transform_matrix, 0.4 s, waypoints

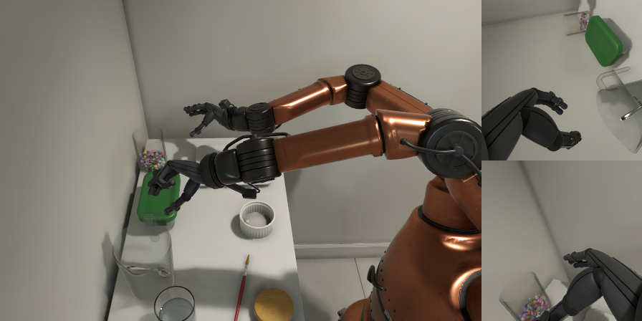R 682 -414 139, 92 17 -37, 18 -98 0, 81, tips 12 -20 98, 17 96 101, 3 99 100, -11 99 97. L 699 -20 251, 68 39 -62, -56 82 -10, 41, tips 13 -13 104, 20 -66 105, 6 -66 105, -8 -34 55. Camera 561 525 851, -2 -74 -68, -100 3 0
right matrix: 0.362 0.176 0.915 0.682 0.060 -0.984 0.166 -0.414 0.930 -0.005 -0.367 0.139; gripper: 0.081; thumb: 0.012 -0.020 0.098; index: 0.017 0.096 0.101; middle: 0.003 0.099 0.100; ring: -0.011 0.099 0.097
left matrix: -0.464 -0.565 0.683 0.699 -0.420 0.819 0.392 -0.020 -0.780 -0.105 -0.617 0.251; gripper: 0.041; thumb: 0.013 -0.013 0.104; index: 0.020 -0.066 0.105; middle: 0.006 -0.066 0.105; ring: -0.008 -0.034 0.055

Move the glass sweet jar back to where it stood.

done
